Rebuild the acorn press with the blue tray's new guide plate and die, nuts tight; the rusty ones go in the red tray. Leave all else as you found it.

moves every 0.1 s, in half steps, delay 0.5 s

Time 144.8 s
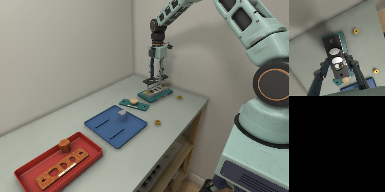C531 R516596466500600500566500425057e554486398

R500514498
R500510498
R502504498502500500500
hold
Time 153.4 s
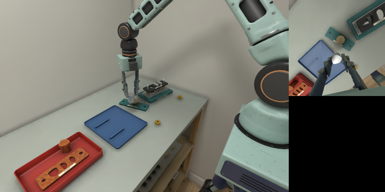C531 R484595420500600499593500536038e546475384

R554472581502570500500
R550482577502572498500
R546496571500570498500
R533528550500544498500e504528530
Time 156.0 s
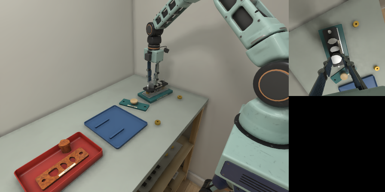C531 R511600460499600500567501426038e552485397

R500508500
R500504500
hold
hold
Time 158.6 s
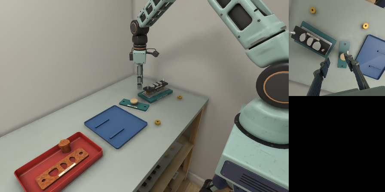C531 R491596442500600500488500401058e538480383

R500514500
hold
R502500500
hold
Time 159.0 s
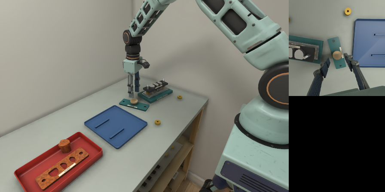C531 R485607435500600500460500408058e530485380

R500500500
hold
R500502500
R500512500
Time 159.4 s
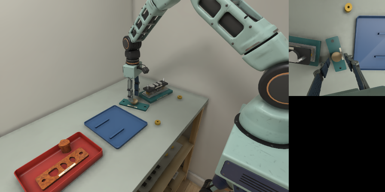C531 R484611435500600500460500408058e529487381

R500522502500498500500
R500530502
R500532502
R500530502
R498522500
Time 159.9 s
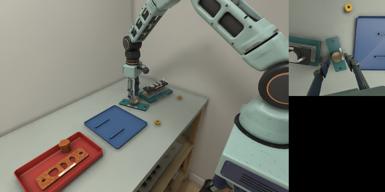C531 R485611435500600500460500408058e529487381

R498510500
R500504500
hold
R500500500500500500475
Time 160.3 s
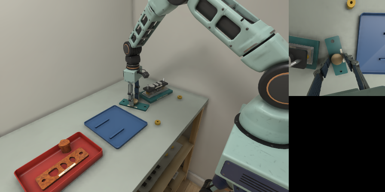C531 R485618435500600500461500408058e527491383

hold
hold
hold
hold
hold
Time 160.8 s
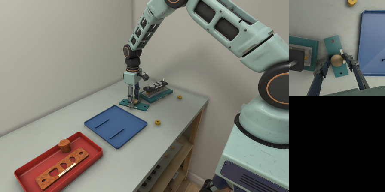C531 R485620435500600500461500408058e526492384

hold
hold
R500482500
R500462500
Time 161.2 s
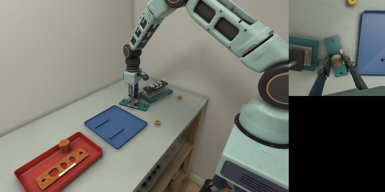C531 R484620435500600500461500408041e526492384

R500436500
R504416502500498500500e527458485
R513406513500488500500
R531412528498474500500
R549432549498452500500
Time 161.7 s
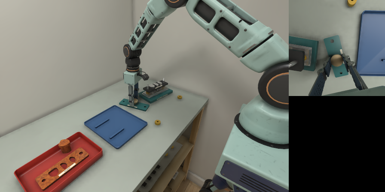C531 R484619435500600500461500408041e526492384

R565452564500432500500
R572466568500426500500
R572470570500426500500
R572472570500424498500
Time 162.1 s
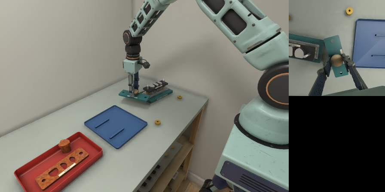C531 R486603436500600501464501407041e532483380

R570478568500426498500
R559500555500440500500
R544524540500456500500
R523536521502476500500
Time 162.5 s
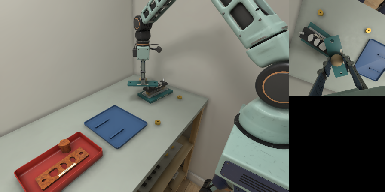C531 R499591449500600500509500400041e543479385

R508532508
R502518500
R500504498500500500500
hold
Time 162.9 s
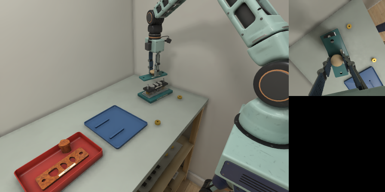C531 R514587463501600501558500419041e553481394

hold
hold
R500502502498500498500e504506508
R498506502
